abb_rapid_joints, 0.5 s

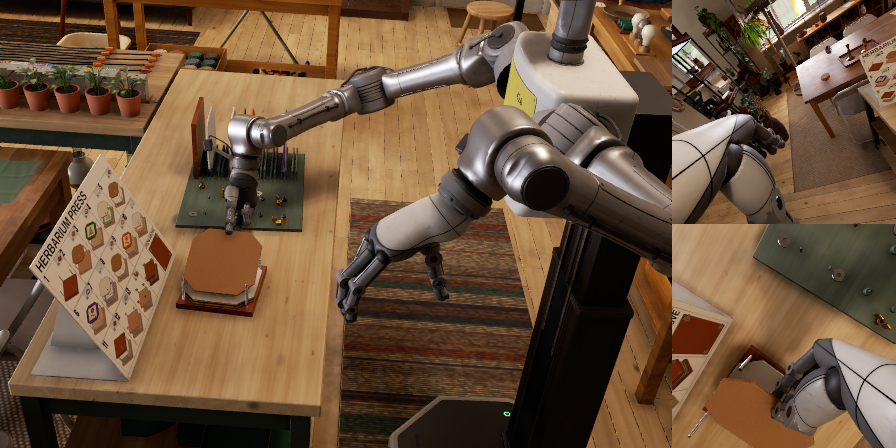R joints 49 39 -53 86 76 -70 142, 693 -98 105, 9 88 -47, -5 -46 -88, 0, tips 17 42 134, 26 57 135, 7 57 135, -11 46 60. L joints 127 130 -102 99 -87 80 -172, 403 615 513, 0 0 -100, -97 -26 0, 104, tips 9 10 133, 25 -112 135, 6 -113 135, -11 -113 131. Torso joints 833. Base. Camera 507 1358 1107, -3 -83 -55, -100 0 6
T_ROB_R: MoveAbsJ [48.7,38.5,-52.7,86.3,76.3,-69.5,141.9], vmax, fine, tool0;
T_ROB_R: g_MoveTo 0.0;
T_ROB_R: Set_thumb [17.1,41.9,133.9];
T_ROB_R: Set_index [25.6,57.3,135.0];
T_ROB_R: Set_middle [6.6,57.2,134.8];
T_ROB_R: Set_ring [-11.3,46.4,60.1];
T_ROB_L: MoveAbsJ [126.6,130.3,-102.0,99.1,-87.1,80.2,-172.3], vmax, fine, tool0;
T_ROB_L: g_MoveTo 103.7;
T_ROB_L: Set_thumb [8.8,9.9,133.1];
T_ROB_L: Set_index [24.9,-112.4,134.9];
T_ROB_L: Set_middle [6.5,-112.6,135.3];
T_ROB_L: Set_ring [-11.4,-113.2,131.3];
Set_torso [832.5];
Set_base [0.0,0.0,0.0];

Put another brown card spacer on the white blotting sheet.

T_ROB_R: MoveAbsJ [48.7,35.0,-56.9,81.0,71.1,-69.7,141.7], vmax, fine, tool0;
T_ROB_R: Set_thumb [15.1,57.9,127.9];
T_ROB_R: Set_index [23.8,49.9,132.1];
T_ROB_R: Set_middle [6.2,51.6,132.3];
T_ROB_R: Set_ring [-11.3,45.9,60.3];
Set_base [0.1,0.0,0.0];
